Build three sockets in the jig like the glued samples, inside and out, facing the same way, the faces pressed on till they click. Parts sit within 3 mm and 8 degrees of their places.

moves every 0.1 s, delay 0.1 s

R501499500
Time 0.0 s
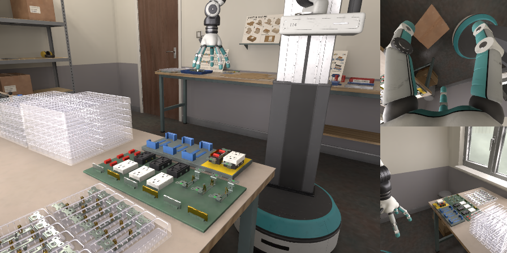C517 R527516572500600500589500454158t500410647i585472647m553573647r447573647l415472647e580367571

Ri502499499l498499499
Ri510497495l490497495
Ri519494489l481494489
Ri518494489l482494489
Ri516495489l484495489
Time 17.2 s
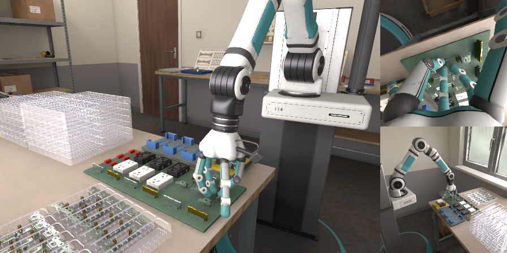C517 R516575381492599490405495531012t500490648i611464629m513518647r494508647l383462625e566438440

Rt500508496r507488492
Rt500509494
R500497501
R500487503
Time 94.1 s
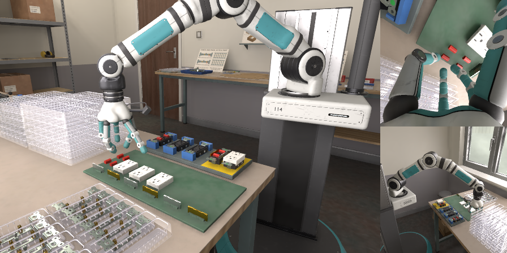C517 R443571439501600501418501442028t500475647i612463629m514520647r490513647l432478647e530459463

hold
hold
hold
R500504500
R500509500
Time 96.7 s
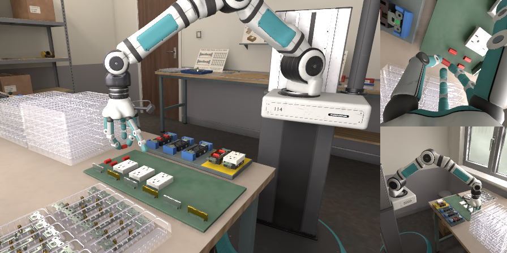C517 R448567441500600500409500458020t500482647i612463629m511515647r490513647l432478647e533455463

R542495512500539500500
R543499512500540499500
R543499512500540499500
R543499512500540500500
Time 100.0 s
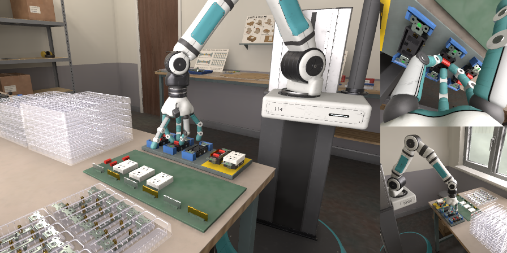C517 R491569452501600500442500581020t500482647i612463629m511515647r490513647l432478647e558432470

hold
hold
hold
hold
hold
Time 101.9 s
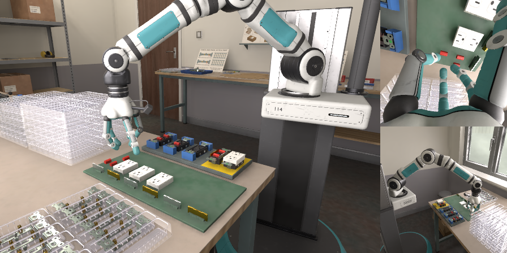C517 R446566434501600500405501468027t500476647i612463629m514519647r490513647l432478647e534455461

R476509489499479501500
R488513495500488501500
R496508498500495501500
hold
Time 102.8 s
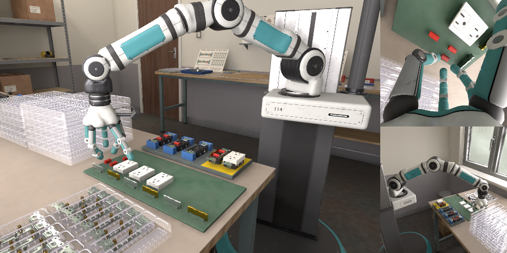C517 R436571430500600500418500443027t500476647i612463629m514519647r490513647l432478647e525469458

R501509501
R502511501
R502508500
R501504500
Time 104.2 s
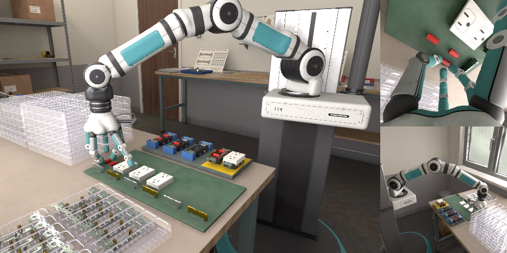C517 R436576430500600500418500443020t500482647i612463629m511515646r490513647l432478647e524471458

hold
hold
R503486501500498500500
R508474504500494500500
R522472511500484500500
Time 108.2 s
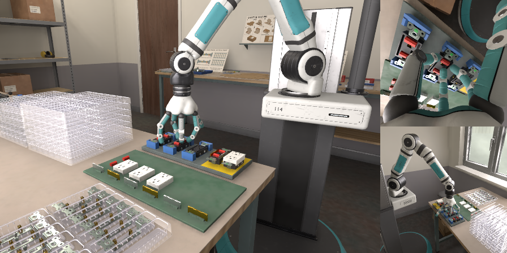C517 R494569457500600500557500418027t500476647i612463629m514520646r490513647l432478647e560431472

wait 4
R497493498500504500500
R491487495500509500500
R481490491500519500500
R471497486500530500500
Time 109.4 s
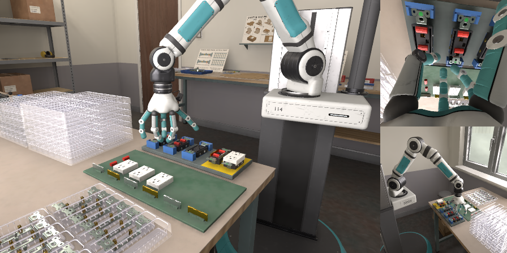C517 R477566449500600500501500400027t500476647i612463629m514520646r490513647l432478647e551437468

R461499481500539501500
R462500481500539501500
R465501482499537501500
R470504485499532501500
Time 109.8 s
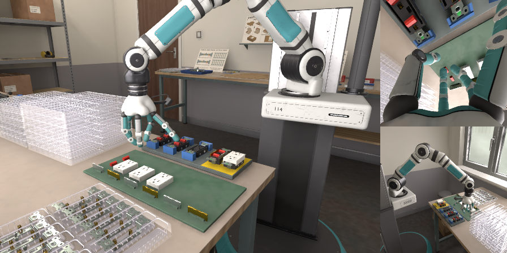C517 R459566440501600501444501417027t500476647i612463629m514520646r490513647l432478647e540447464

R480509491500522501500
R489513495500512501500
R496508498499505501500
R500502500
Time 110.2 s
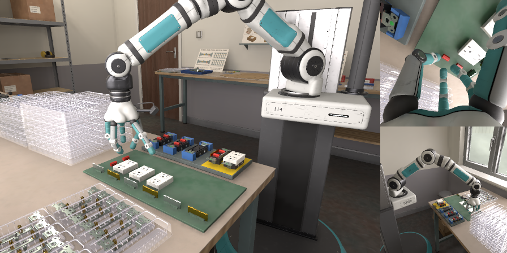C517 R449570435501600501418501442027t500476647i612463629m514520646r490513647l432478647e533456461

hold
hold
hold
R501504500
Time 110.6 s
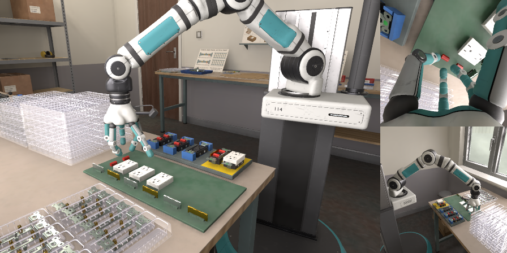C517 R448571435500600500418500443027t500476647i612463629m514520646r490513647l432478647e533456461

R501509500
R501510500
R501508500
R501504501
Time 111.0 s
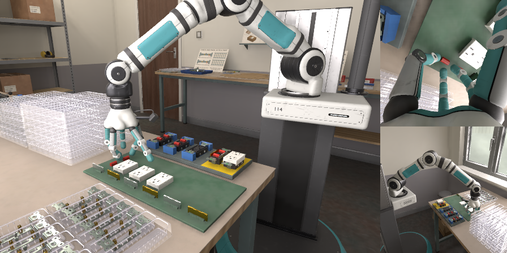C517 R448575435500600500418500443027t500476647i612463629m514520646r490513647l432478647e531458460

hold
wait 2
Rt500506500m497495500
hold
hold
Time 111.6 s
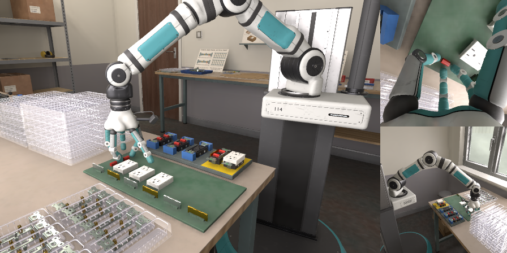C517 R448576435500600500418500443026t500476647i612463629m514519646r490513647l432478647e531458460

hold
hold
R501499500
hold
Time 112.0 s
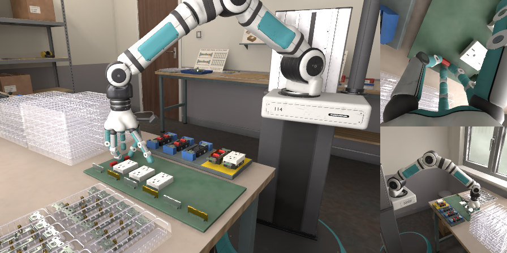C517 R448576435500600500418500443020t500481647i612463629m511515647r490513647l432478647e531458460

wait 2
R503486501500502500500
R508474501500505500500
R522472502500516500500
R536479504500528500500
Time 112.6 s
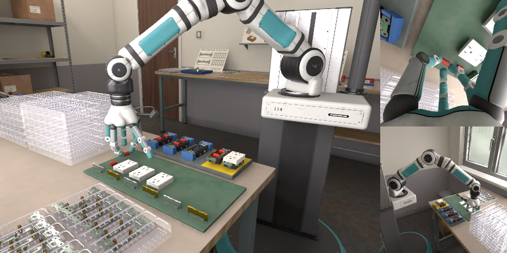C517 R450570435500600500416500446020t500481647i612463629m511515647r490513647l432478647e534455461

R546488505500535500500
R551495506500539499500
R552498506500541499500
R552499506500541499500
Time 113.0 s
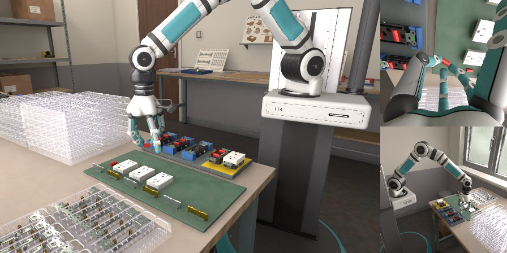C517 R469565437500600500400500494020t500481647i612463629m511515647r490513647l432478647e546441463

R552499506500541499500
R551499506500540500500
R548499506500537500500
R542500505500533499500
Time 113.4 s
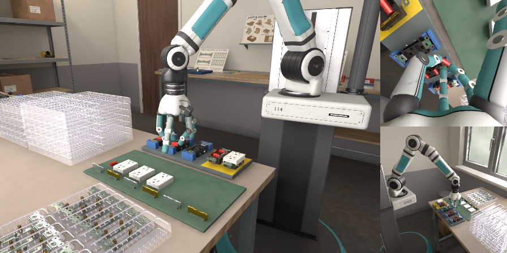C517 R491565439499600500416500554020t500481647i612463629m511515647r490513647l432478647e560431466

R529503504500524499500
R517506503500514499500
R508505501500506499500
hold
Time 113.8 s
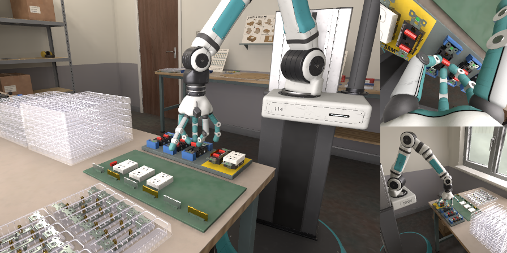C517 R505566441500600500442500581020t500481647i612463629m511515647r490513647l432478647e568428468

R501499501500500500500
hold
hold
R500500500
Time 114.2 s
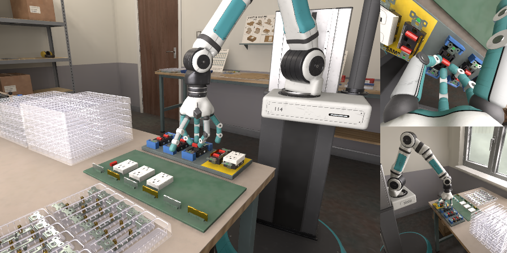C517 R506567441500600500443500582020t500481647i612463629m511515647r490513647l432478647e568428468

hold
hold
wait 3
R500502500
R500504500
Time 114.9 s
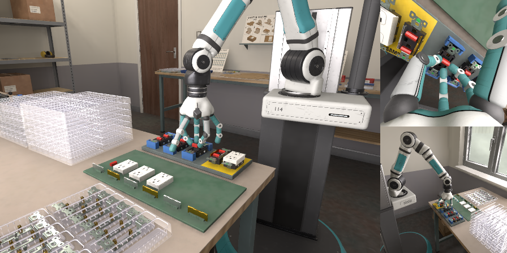C517 R506567441500600500443500582020t500481647i612463629m511515647r490513647l432478647e568428467

R500504500
R501503501
R501502501
R500501501
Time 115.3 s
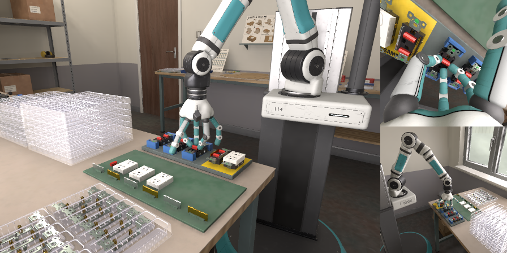C517 R506569441500600500443500582020t500481647i612463629m511515647r490513647l432478647e566428467

R500501500
hold
hold
hold
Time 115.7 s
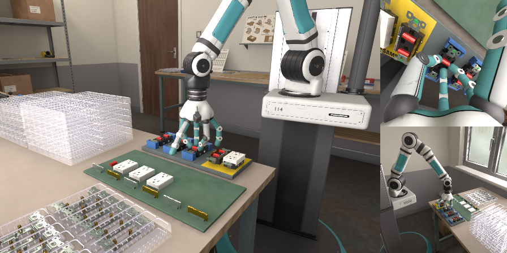C517 R506569441500600500443500582020t500481647i612463629m511515647r490513647l432478647e566429467

Rt500494500m503505500
hold
hold
hold
hold
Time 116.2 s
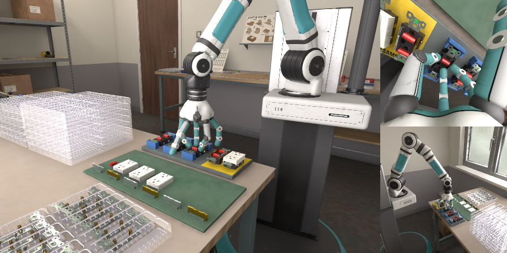C517 R506569441500600500443500582027t500476647i612463629m514519646r490513647l432478647e566429467

hold
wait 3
R495492500500496500500
R488487498500491500500
R474490494500481500500
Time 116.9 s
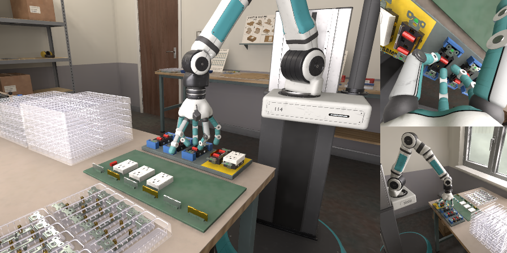C517 R504567440500600500439500580027t500475647i612463629m514520647r490513647l432478647e566428467

R459497490500471500500
R449500488500464500500
R444500487500461500500
R443499487500460500500
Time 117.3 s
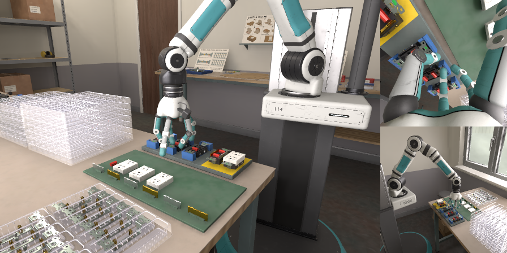C517 R485566436501600500410500544028t500475647i612463629m514520647r490513647l432478647e557434464

R443499486499459501500
R443499486499459501500
R444499487500460501500
R449501489500463501500
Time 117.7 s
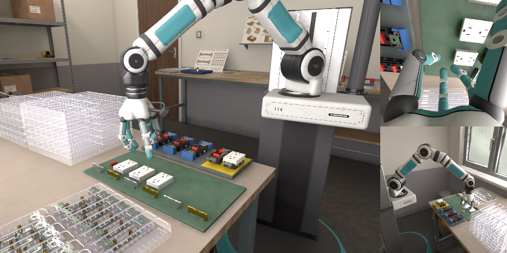C517 R459566430501600500402501482028t500475647i612463629m514520647r490513647l432478647e541447460

R457503490500469501500
R471509493499479501500
R485513496499489501500
R495509499500496501500
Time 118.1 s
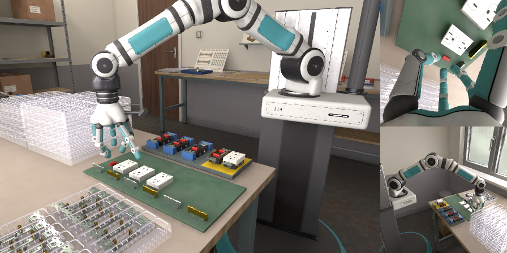C517 R442569426501600500417501445028t500475647i612463629m514520647r490513647l432478647e530462457

R500502500500499501500
hold
hold
hold
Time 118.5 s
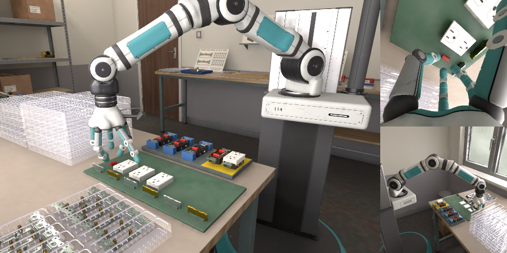C517 R441571426500600500418500443028t500475647i612463629m514520647r490513647l432478647e528465456

R501504500
R501509499
R501510500
R501508500
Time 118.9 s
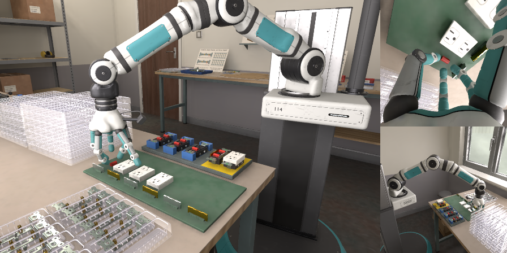C517 R441574425500600500418500443028t500475647i612463629m514520647r490513647l432478647e528466456

R502504500
hold
R501498501
hold
Rt500506500m497495500
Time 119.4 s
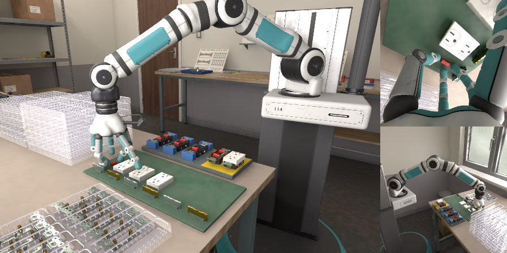C517 R441576425500600500418500443028t500475647i612463629m514520647r490513647l432478647e527467456

R501499500
hold
hold
Rm499499500
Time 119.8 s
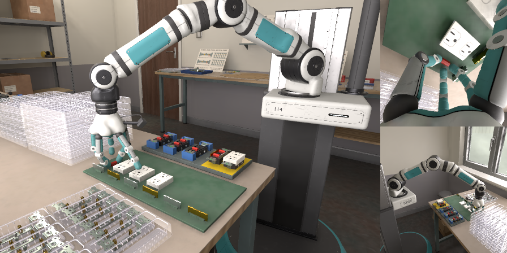C517 R441576425500600500418500443021t500481647i612463629m512516647r490513647l432478647e527467456

hold
hold
hold
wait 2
R503487501500499500500
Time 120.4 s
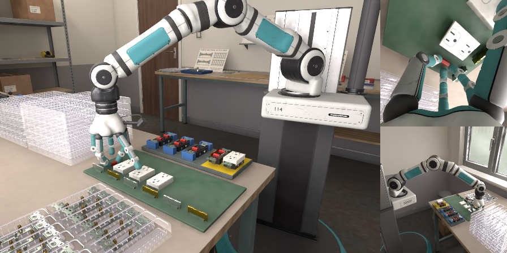C517 R441576425500600500418500443020t500481647i612463629m511515647r490513647l432478647e527467456

R507476502500496500500
R519474506500488501500
R533478510500479500500
R544485513500471500500
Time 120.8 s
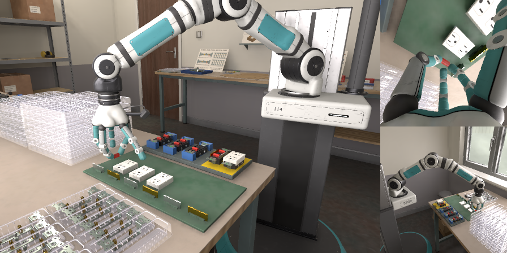C517 R445568427500600500423500436020t500481647i612463629m511515647r490513647l432478647e531459457

R551494515500467500500
R554498516500465500500
R554499517500465499500
R553499517501465499500
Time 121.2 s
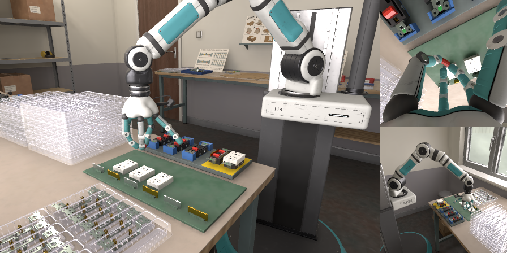C517 R467565433499600499463499407020t500481647i612463629m511515647r490513647l432478647e545443461

R553499516501465500500
R553499516500465500500
R552499517500465499500
R547499515501469499500
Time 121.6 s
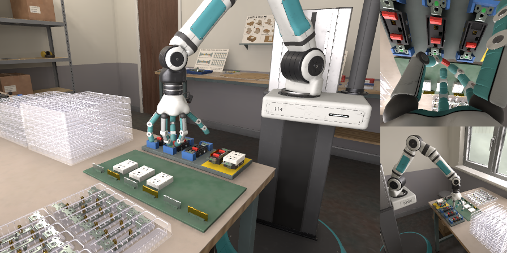C517 R490565440499600500516500401020t500481647i612463629m511515647r490513647l432478647e560432466

R540500512501474499500
R528503508500482499500
R516506505500489499500
R507504503
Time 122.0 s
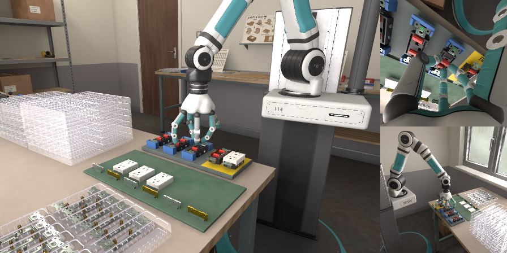C517 R508565445500600500553500415020t500481647i612463629m511515647r490513647l432478647e570426470

R502501501500499500500
hold
hold
hold
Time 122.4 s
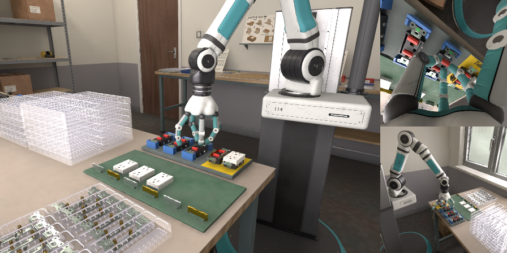C517 R509566445500600500557500418020t500481647i612463629m511515647r490513647l432478647e571426470

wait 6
R500503501
R499505500
R499505500
R500503500
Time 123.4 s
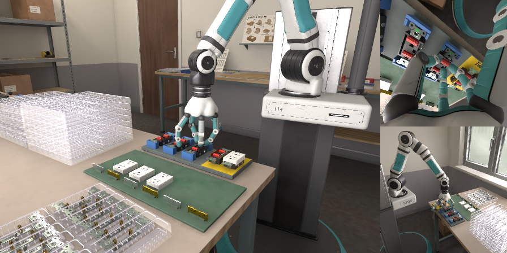C517 R509568445500600500557500418020t500481647i612463629m511515647r490513647l432478647e569427469

R501502501
R501501501
hold
hold
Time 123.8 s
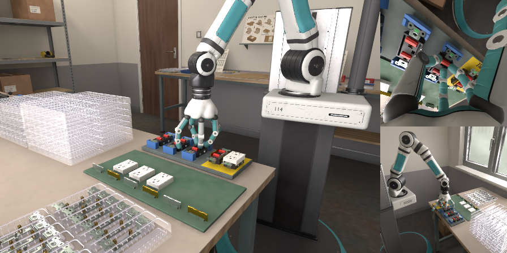C517 R509569445500600500557500418020t500481647i612463629m511515647r490513647l432478647e568427469

Rt500494500m504505500
hold
Rm503504500
hold
hold
